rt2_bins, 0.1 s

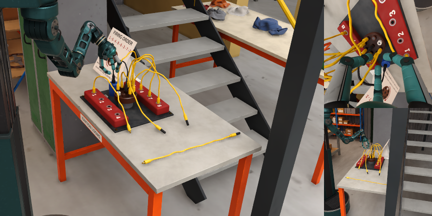R 365 410 1091, 27 6 -96, -78 60 -19, 30, tips 0 -23 152, 20 12 153, -20 12 153. Base. Camera 270 -1473 1952, 17 85 -50, 99 -16 6

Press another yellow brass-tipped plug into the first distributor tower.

0 134 113 122 122 130 123 202 128 128 128 128 128 128 128 128 128 128 128 128
